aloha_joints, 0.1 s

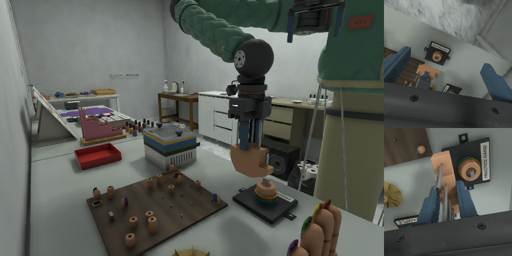R joints 96 43 -120 112 84 -64 -10, 696 -190 985, 0 0 -100, -98 20 0, 26. L joints 143 3 -122 128 130 -44 92, 441 -134 1263, 0 0 -100, 0 100 0, 110. Torso joints 841. Base. Camera 1161 32 1167, -72 -64 -27, -66 75 -2
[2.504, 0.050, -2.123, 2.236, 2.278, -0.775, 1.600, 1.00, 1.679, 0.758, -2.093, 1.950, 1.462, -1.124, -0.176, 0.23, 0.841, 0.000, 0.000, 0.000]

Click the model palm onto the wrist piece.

[2.504, 0.048, -2.123, 2.235, 2.277, -0.774, 1.601, 1.00, 1.679, 0.735, -2.095, 2.026, 1.430, -1.128, -0.072, 0.00, 0.841, 0.000, 0.000, 0.000]
